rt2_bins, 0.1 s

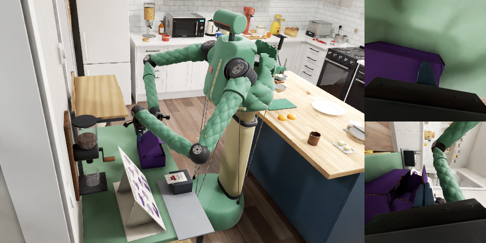R 528 48 167, 5 100 0, -27 2 96, 2. L 682 76 111, 0 1 -100, -5 -100 -1, 0. Base. Camera 970 1633 1194, -30 -81 -51, -95 32 6

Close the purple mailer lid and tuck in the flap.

0 128 128 129 128 128 128 186 128 128 128 128 128 128 255 128 128 128
